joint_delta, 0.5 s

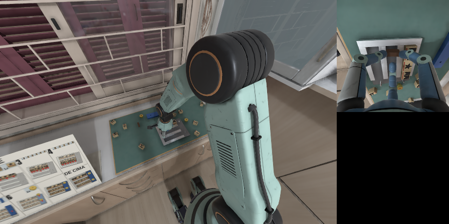R joints -7 19 121 -6 22 41, 413 48 59, 14 0 -99, 86 -49 12, 29, tips 0 -24 147, 20 13 146, -17 9 145. Torso joints 188. Base. Camera 49 179 685, 60 -26 -75, -40 -92 0

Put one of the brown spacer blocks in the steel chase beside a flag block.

R497532454508569482494t500503498i498494499m500500500
